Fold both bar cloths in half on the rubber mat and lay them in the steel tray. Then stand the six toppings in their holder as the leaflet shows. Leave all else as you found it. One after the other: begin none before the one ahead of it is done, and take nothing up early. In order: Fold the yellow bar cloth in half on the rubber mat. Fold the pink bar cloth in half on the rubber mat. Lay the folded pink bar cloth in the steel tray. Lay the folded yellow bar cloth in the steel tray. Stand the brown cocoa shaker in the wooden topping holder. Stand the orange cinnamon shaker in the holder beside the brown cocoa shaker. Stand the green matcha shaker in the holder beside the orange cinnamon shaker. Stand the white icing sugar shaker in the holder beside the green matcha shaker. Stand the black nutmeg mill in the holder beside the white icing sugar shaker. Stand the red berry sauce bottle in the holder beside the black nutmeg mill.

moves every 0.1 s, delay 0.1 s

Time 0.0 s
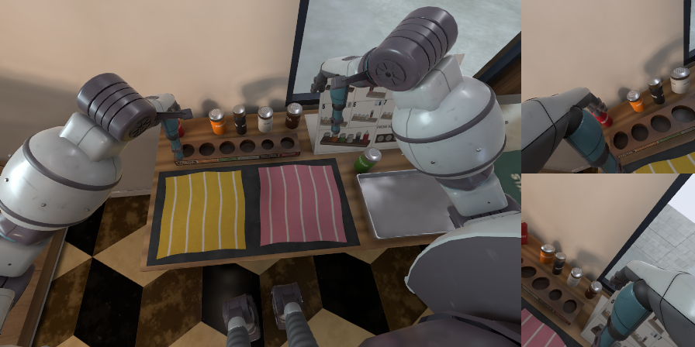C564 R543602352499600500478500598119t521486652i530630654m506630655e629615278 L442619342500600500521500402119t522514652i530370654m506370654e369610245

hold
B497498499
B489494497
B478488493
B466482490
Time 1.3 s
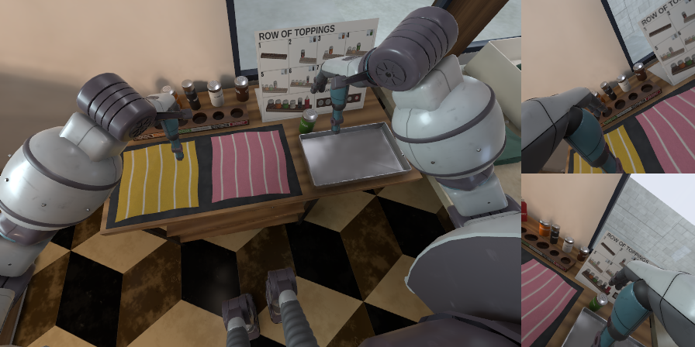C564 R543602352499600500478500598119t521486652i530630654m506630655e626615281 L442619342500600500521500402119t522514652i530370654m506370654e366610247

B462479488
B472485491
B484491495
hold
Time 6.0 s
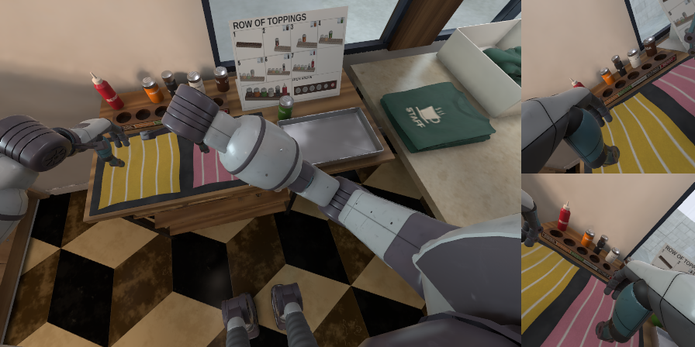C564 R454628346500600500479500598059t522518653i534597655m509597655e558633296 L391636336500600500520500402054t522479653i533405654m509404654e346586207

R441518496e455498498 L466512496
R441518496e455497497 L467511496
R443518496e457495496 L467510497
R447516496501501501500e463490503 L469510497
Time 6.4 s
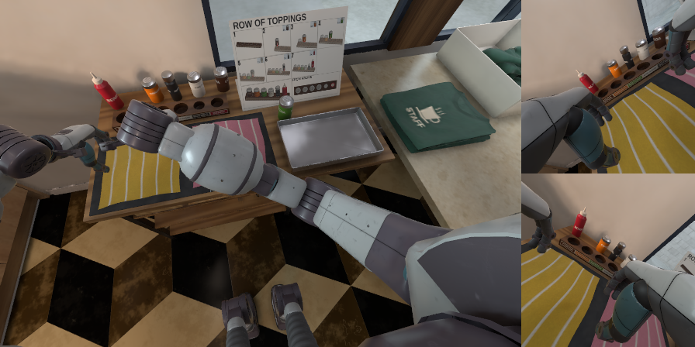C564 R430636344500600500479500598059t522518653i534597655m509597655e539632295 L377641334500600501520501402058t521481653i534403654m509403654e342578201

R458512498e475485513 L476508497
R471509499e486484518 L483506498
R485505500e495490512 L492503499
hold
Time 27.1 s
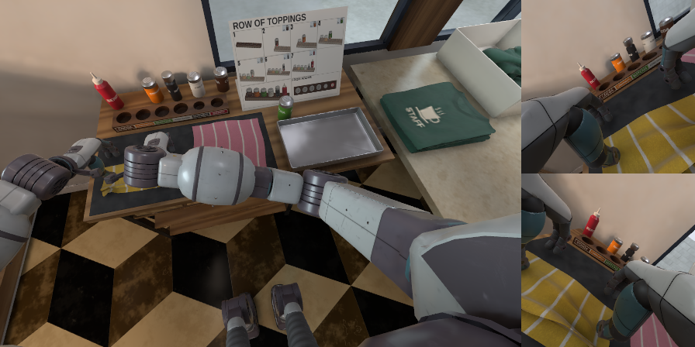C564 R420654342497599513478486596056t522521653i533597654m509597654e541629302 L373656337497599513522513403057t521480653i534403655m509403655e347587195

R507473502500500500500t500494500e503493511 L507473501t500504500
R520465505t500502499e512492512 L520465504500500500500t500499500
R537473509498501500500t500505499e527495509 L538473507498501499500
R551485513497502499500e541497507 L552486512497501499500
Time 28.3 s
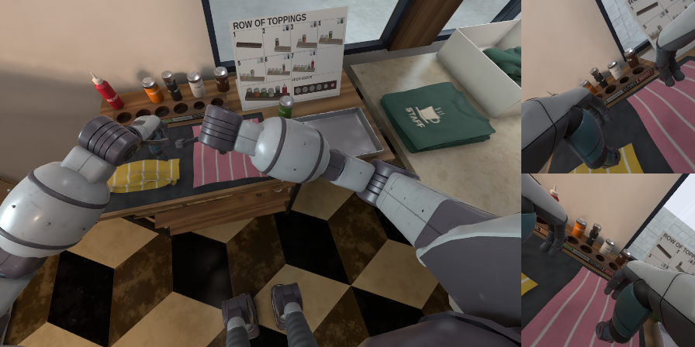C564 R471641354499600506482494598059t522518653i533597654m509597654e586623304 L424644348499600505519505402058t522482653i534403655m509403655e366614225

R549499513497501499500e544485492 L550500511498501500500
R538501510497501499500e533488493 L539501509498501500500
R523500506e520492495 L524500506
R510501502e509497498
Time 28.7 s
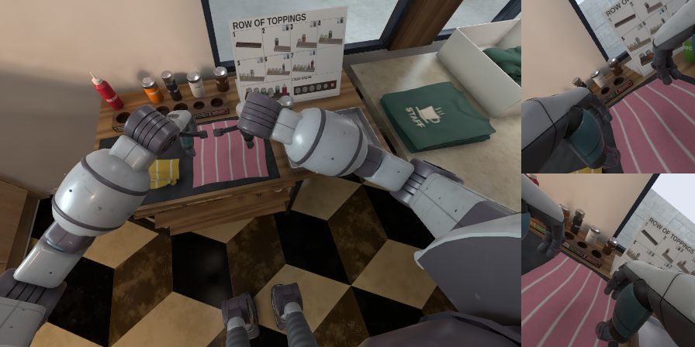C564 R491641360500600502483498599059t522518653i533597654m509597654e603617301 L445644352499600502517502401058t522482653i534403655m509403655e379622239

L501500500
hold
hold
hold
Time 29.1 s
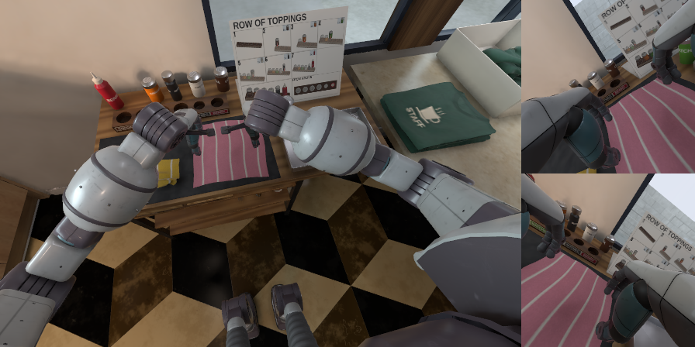C564 R494641360500600501483499599059t522518653i533597654m509597654e606617301 L448644353499600501517501401058t522482653i534403655m509403655e381623241

R500512499500501500500t500501500i500499500m500498500 L501512499500501500500t500498500i500502500m500502500
R500522499500502500500t500505500i500496500m500495500 L502523499t500495500i500505500m500506500
R501529498 L502529499500502500500i500505500
R501524499t500504500i500496500m500495500 L501524500t500495500i500505500m500505500
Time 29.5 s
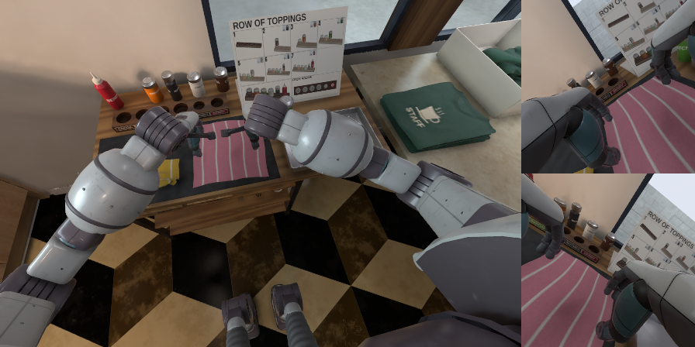C564 R494646360500600501485499599056t522519653i533596654m509595654e606618299 L448648352499600501516501401054t522480653i534405655m509405655e382624239

R501523499t500503500i500496500 L500522500t500498499i500502499m500502499
R500519499t500499500i500501500m500499500e502502495 L500519499t500490498i500505499m500505498e500502494
R500511500t500506499i500498500m500497499 L500511500t500499500i500501500m501500500
Rt499500500i500499500m500499500 Lt500496500i500501500m500502500
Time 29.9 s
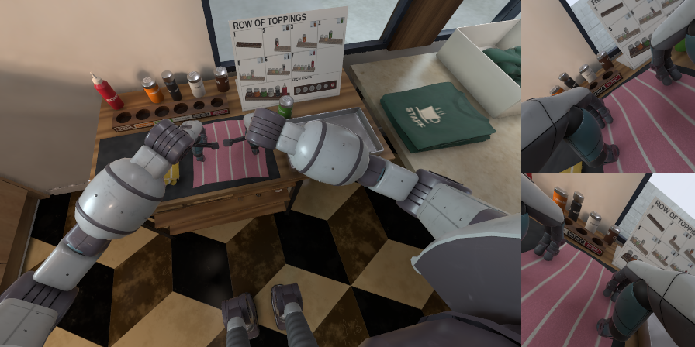C564 R494655360500600501485499599047t522523653i533592654m509591654e607620295 L449657352500600501514501401043t521474653i533410654m509411654e382625236

Rt500501500i500500501 Lt500492500i500503500m500504500
R500502501500501500500t500510499i500496499m500496499 L499505501500500500500
R500502501t501518497i499492499m500492498 Lt500494500
Rm500492498 Lt500495499i500502500
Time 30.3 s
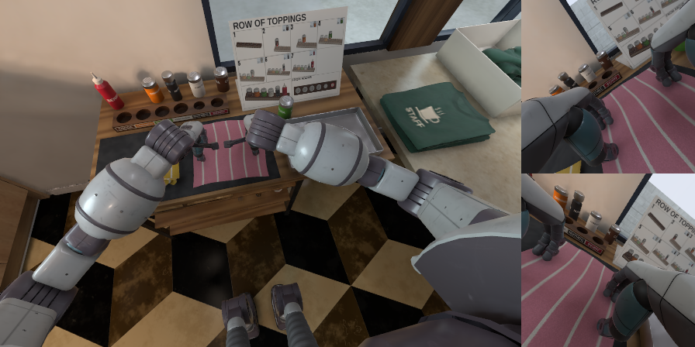C564 R494655360500600501485499599046t522524653i533591655m509589654e607620296 L449657352500600501514501401039t521472653i533413654m509414654e382625237

Rt500509499 Lt500497499i500501500
R500502501t500505500i500494500m500496500 Lt500494499i500502500m500502500
Rt500504500i500493499m500496500 L499504501t501488498i500504499m500504499
R500503500t499492502i501502500m500503502 Lt501483497i499506499m500506498
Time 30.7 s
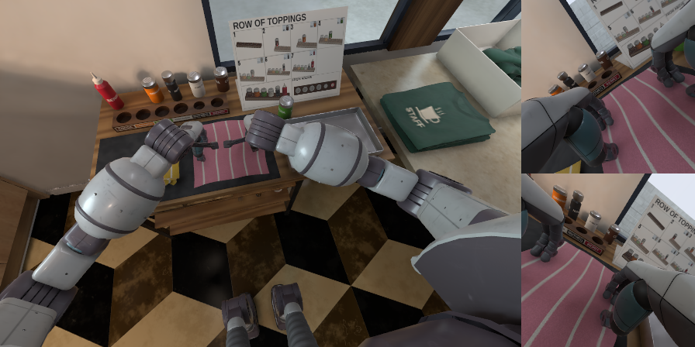C564 R494655360500600501486499599021t522541651i533585654m509580652e607620296 L449657352500600500514500401036t521472653i533416654m509416654e382625237

Rt499494502m500501502 Lt501483497m500505499
Rt499497502i500504501m500498502 Lt501486497i500504499m500504499
Lt501492499i500504500m500504500
Rt499500502m500495500 Lt500495499i500504500m500504500
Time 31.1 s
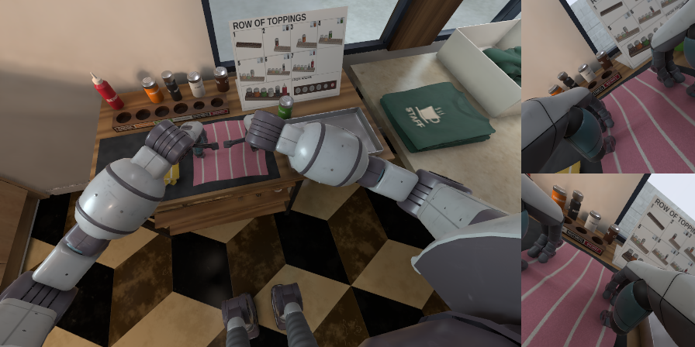C564 R494655360500600502486498599022t522540652i533585654m509580654e607620295 L449657352500600501514501401015t522457650i533421653m509422652e382625236

Rt499501501m500494500 Li499505500
Rt499502501 Lt500495499i499506499m500504499
Rt500503499i500497500m500498499 Li499507499
Rt501509497i500492499m500495497 L499504500t500497500m500503500
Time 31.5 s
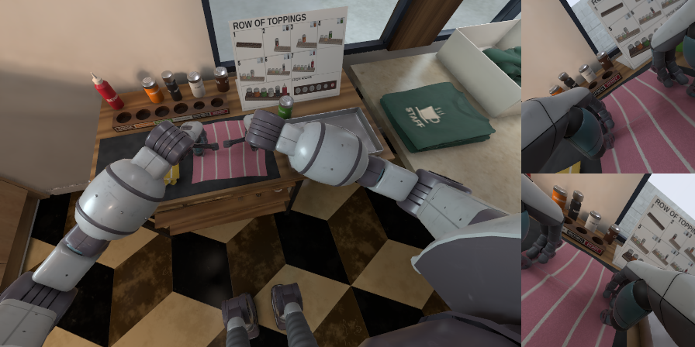C564 R494655360500600501486499599018t522542653i533587655m509574655e606620296 L448657352500600502514502401006t523452649i533423654m509427652e382625236

R500505501t501515495i499490498m499493497 Lt500497500i500506499m500502500
Lm500503500
L500504499t500497500i500506499
Ri500493498m500498499 Li499506499m500503500
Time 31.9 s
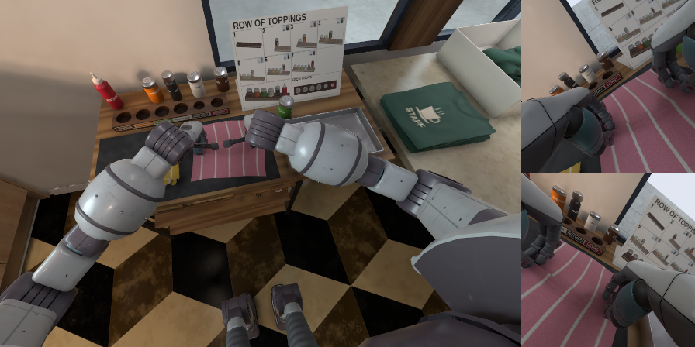C564 R493656360500600502486498599000t523555649i533583654m508568652e606620295 L448657353500600502515502401000t523448649i533426654m509430652e382625236

Lt500497500i499507499
Ri500493499 Lt500497499i499507498m500503499
Lm500503499
Lt500499500m500502500
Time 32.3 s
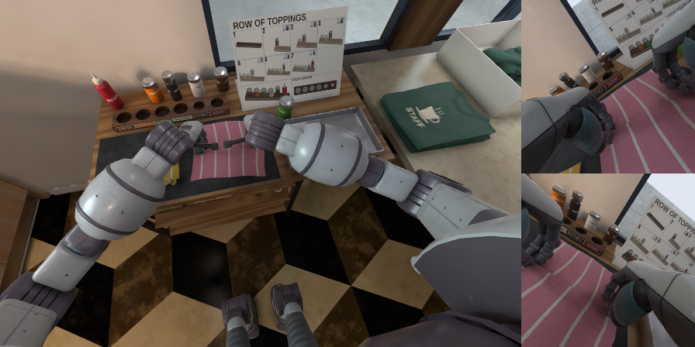C564 R494656360500600502486498599000t523556649i534581653m508567652e606620295 L448657353500600502515502401000t523446650i533427654m509432652e382625236

Rt500502500i499494499m500498500 Lt499501501i500505499m500501501
Lt499503501i500504499
Rt500503499i499493498m500497499 Lt499504502i500503500m500500501
R501503498t500503499 L500504498t499504502m500499501
R501499498t500492502i500501500m500507501 L500500498t499510502i500496500m500492501
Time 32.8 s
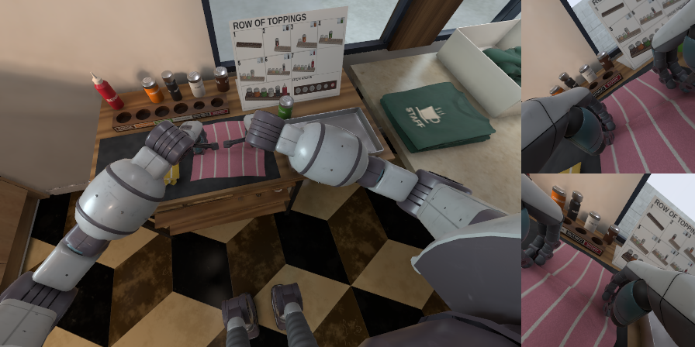C564 R494656360500600502486498599000t523557649i533580654m508567652e607620295 L448657353500600502515502401000t522449651i533428654m509433653e382625236

R500493498t499473505i500515502m501524503 L500496498t499521502i500484501m500482501
R500488500t499464505i500523502m500530503 L500492500t499528501i500478500m500477500
R500487501t499465502i500521501 L500488502t500522500i500482500m500481500
R500491501i500511499m500516499 L500490504t500512500i500490500m500488501
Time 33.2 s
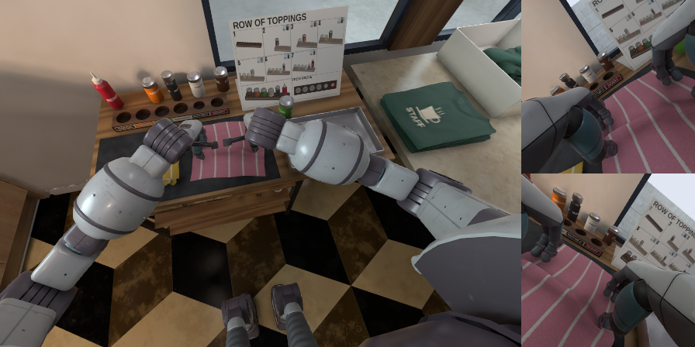C564 R494652360500600501486499599047t522527654i533597655m509593655e606620296 L448655352500600501514501401042t521473653i534410655m509412654e382625236

R499493501m500509499 L500493505i500496500m500494500
R500494501 L499495505i500498500
R500495501 L499496505m500499500
hold
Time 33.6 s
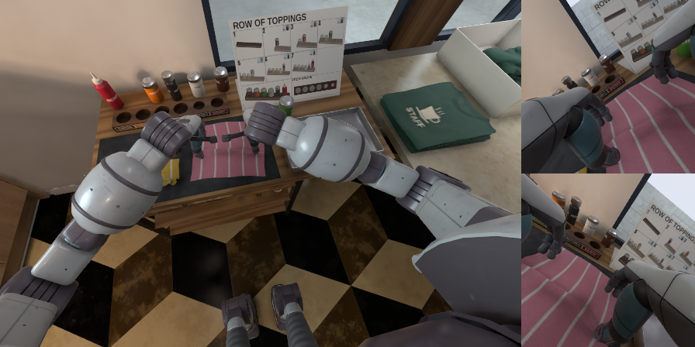C564 R494649360500600501486499599071t521512654i533604654m509604654e606619297 L448652354500600501514501401057t521481653i534404655m509403654e382624239

L500499501
L500500500
hold
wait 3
R496503498t500501499i500499500m500498500 L502503500t500501500i500498500m500499500
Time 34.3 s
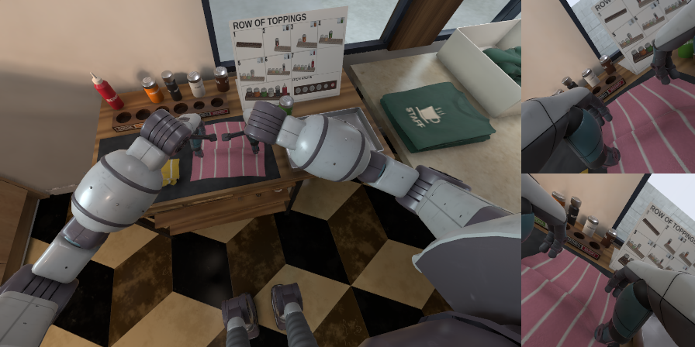C564 R494649360500600501486499599072t521512654i533604654m509604654e606619297 L448651355500600501514501401057t521481653i534403655m509403655e382624240

R491507496 L503505500
R491510496t500501500 L503509499i500499500
R494511498e497502499 L501511499t500501500
R498512499 L500513499
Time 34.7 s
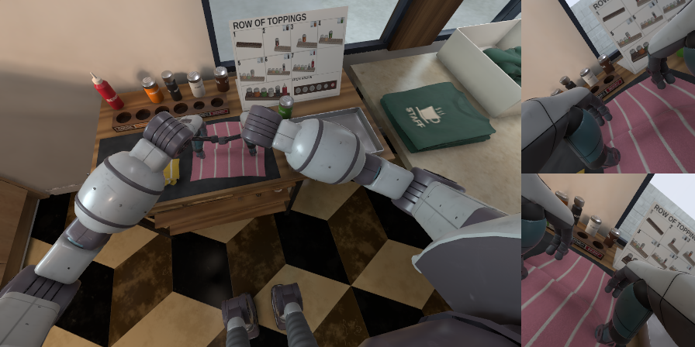C564 R491652359500600501486499599069t521513653i533603654m509603654e604621297 L449654355500600501514501401059t521482653i534402655m509402655e383625239

R499512500 L500512500
L500508500
R500503500
hold
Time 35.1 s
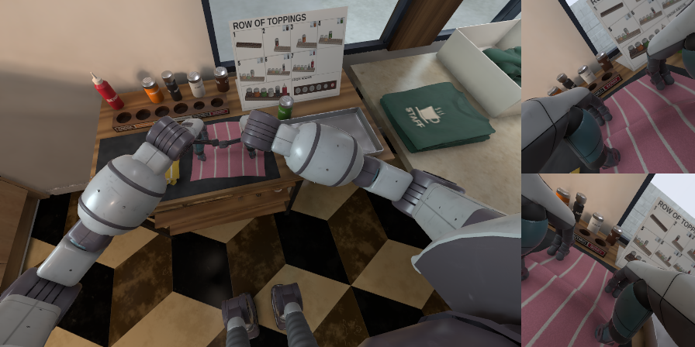C564 R491655359499600501485499599069t521513653i533603654m509603654e604621296 L449657355500600501514501401060t521482653i534402655m509402655e383626238

hold
Rt500503500i500496500m500497500 Lt500496500i500504500m500504500
Rt500506500i500493500m500493500 Lt500493500i500507500m500507500
R500502500t500510500i500490500m500490500 Lt500490500i500510500m500510500
Rt500512500i500489500m500489500 Lt501488500i500511500m500511500
Ri500489500m500489500 Lt501500500i500511500m500511500
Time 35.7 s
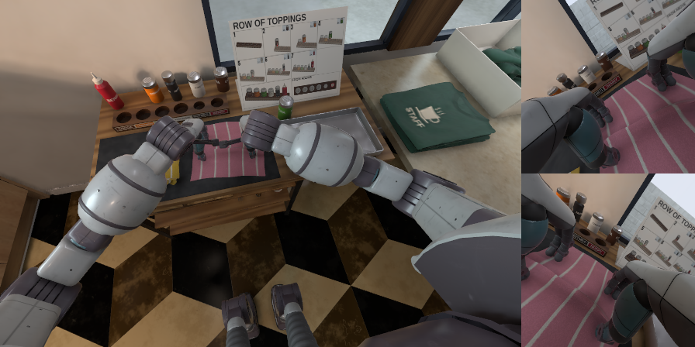C564 R491655359499600501485499599060t521515653i533596654m509596654e604621296 L449657355500600501514501401051t521480654i534409655m509409655e383626238

Rt500511500i500489500m500489500 Li500511500m500511500
Rt500512499i500489500m500489500 L500503502i500510500m500511500
Rt501513499i500489500m500489500 Lm500506500
R500503502t501514499i500495500m500495500 Lt500496499i500501499m500502499
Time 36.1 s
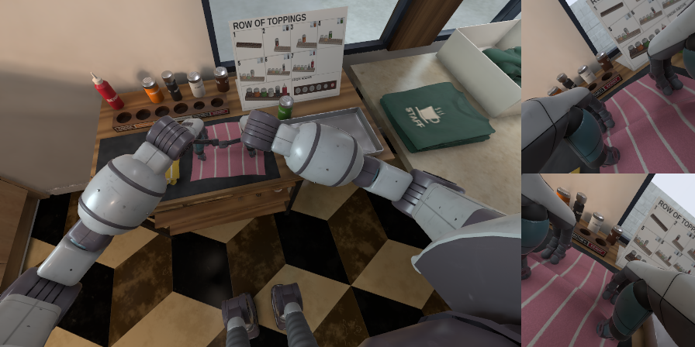C564 R491655359499600500485500599040t521522654i533582654m509582655e604621296 L449657355500600501514501401038t521481654i534423655m509422655e384626238

Rt501513500i500495500m500495500 Lt501488499i499503499m499504498
Rt500511500i500495500 Lt501481498i499506498m499507497
Rt500504500i500498500m500499500 Lt502479497i499508498m499508497
Rt501510498i499495499m500495499 Lt502484497i499507498m500507498
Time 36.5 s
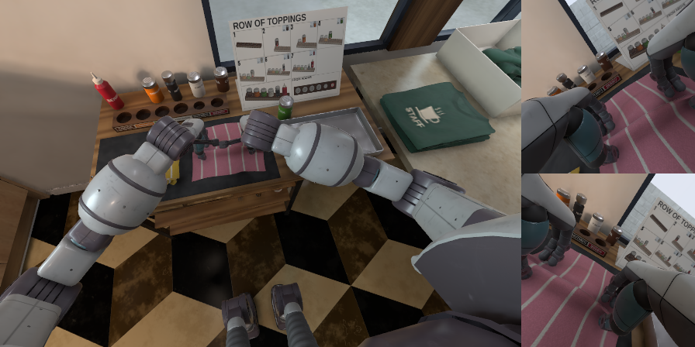C564 R491655359499600501485499599021t521533654i534575655m509574655e604621296 L449657355501600501514501401025t521473653i533428654m509427653e384626238

Rt501516495i499492497m500491497 Lt501490498i499506499m500506499
Rt502521494i499490497m500490496 Lt500494499i500505499
Rm500494498 Lt500495500i500505500m500504500
Rt501507498 Lt500495499i500505500m500504500
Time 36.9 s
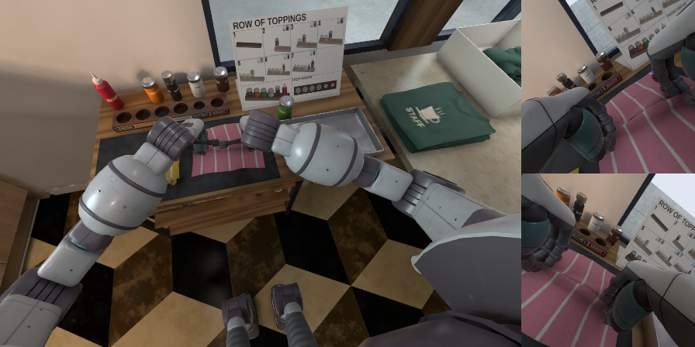C564 R491656359499600501485499599000t522546651i533567653m509566652e604621296 L449657355500600501514501401002t523457650i532435652m509435651e384626238

Lt500494498i499506499m500505499
Ri499496499m499497499 Lt500494499i499506499m500504500
Rt500505499i499497500 Lt500497500i500504499m500502500
Rt500503500i500498500m500498500 Lt500499501i500503500m500501501
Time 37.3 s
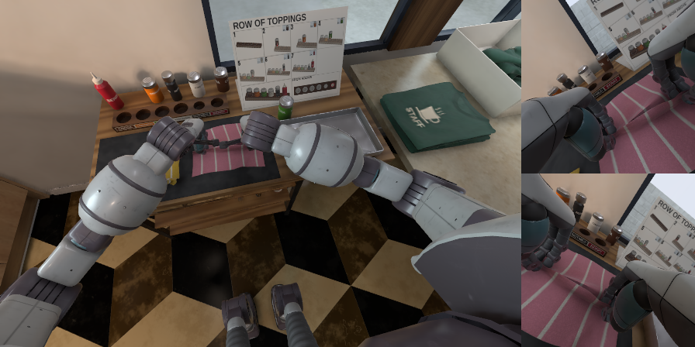C564 R491656359499600501485499599000t522546651i533566653m509566652e604621296 L449657355500600501514501401000t522457651i533438653m509439652e384626238

Rt500502500i500499500m500499500 Lt499500501
Rt500501500m500499500 Lt499501501i500502500m500501501
Rt500499500m500499500 Li500502500
Rt500498501i500500501m500500501 Lt499501500
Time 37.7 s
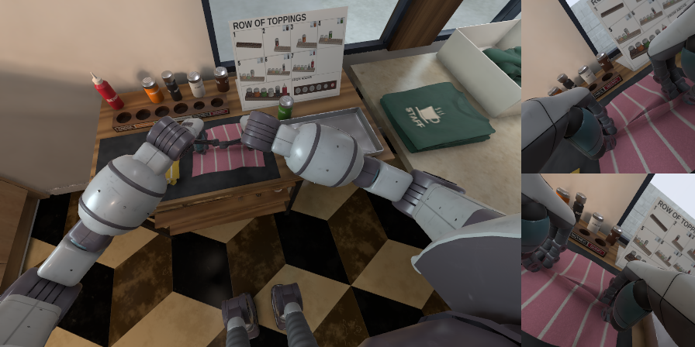C564 R491656359499600501486499599000t522546651i533566653m509566653e604621296 L449657355500600501514501401000t522458652i533439654m509439653e384626238

Rt500497501i501501501 Lm500501500
hold
L500504499
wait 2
Rt499497501 L500504499
R499503500 L500505499
Lt500501500
hold
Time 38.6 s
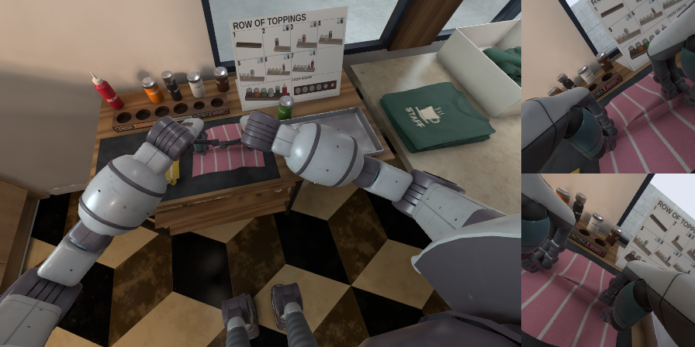C564 R491656359499600501486499599001t522545652i533566654m509566654e604621296 L449657355501600501514501401000t522460653i533440654m509440654e384626238

hold
R500504500
Li501499501
hold
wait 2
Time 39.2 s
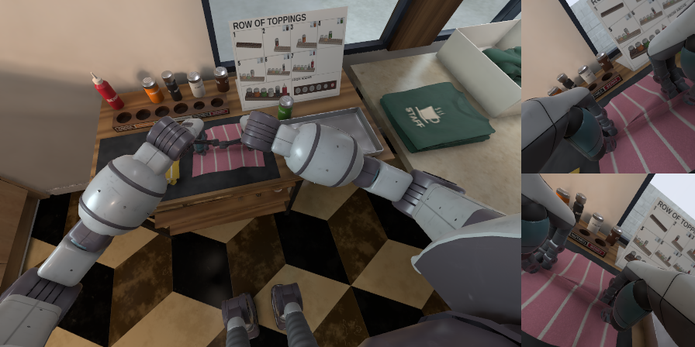C564 R491656359499600501485499599001t522545652i534566654m509566654e604621296 L449657355501600501514501401000t522461653i533442654m509440654e384626238

hold
L500498500
Rt500501500i500499500m500499499 L499492500t500500501i501494502m500496501
Rt501506498i499497499m500496498 L498489499t500503500i502485503m500487501e495495504
Rt501512496i499494498m500494497 L495488498t500506500i502480502m500481501
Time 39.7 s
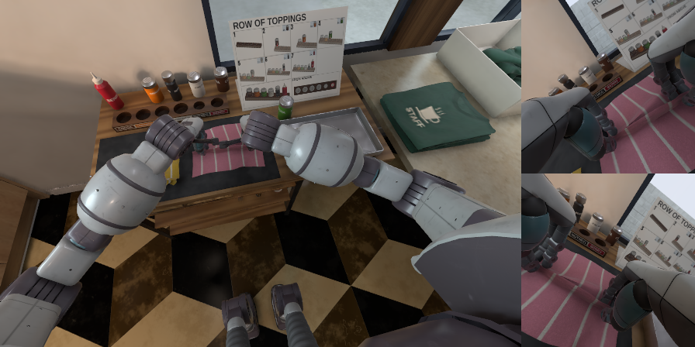C564 R491655359499600501486499599000t522545652i533565654m509565654e604621296 L449655355500600501514501401003t521461653i534439654m509438654e383625238

Rt501513496m500494498 L493490496t500506500i501479500m500485499
L493491496i499486498m500488500
Rt501513496i498494498m499494497 Li499491499
Ri498493498 L498499499t500501500i499497499
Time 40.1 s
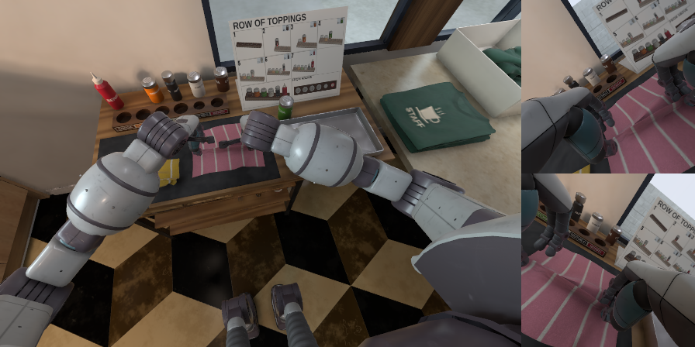C564 R491656359500600501486499599000t522545652i534565654m509564654e604621296 L447651353500600501514501401029t521467653i534418655m509418654e381623238

hold
Rt501514496m499494497
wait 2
Rt501511497i499496498m500496498
R500503500t500498499i501508500m500509500
R500502500t500483501i501519501m500520501
